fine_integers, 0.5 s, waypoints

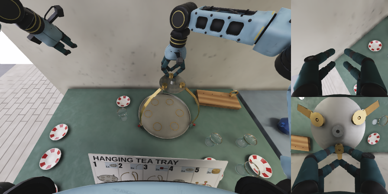R 541 -121 298, 0 0 -100, 0 100 0, 16, tips 18 -17 129, 19 16 130, -19 5 126, -19 -5 126. L 579 327 409, 64 0 -77, -54 -71 -45, 21, tips 19 18 131, 19 -18 131, -19 -18 131, -19 18 131. Base. Head 0 52. Camera 129 1 634, 61 0 -79, 0 -100 0
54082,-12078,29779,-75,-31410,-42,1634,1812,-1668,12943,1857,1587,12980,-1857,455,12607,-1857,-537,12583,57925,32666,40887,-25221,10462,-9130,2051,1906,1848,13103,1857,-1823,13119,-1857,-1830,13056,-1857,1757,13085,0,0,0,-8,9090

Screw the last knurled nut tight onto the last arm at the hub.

54010,-12232,29828,-1682,-31355,-28,163,1845,770,11754,1857,-1993,10774,-1857,-1789,10969,-1857,1738,11045,57937,32696,40879,-25226,10460,-9134,2066,1909,1857,13105,1857,-1893,13129,-1857,-1888,13062,-1857,1756,13090,0,5,-2,-7,9095
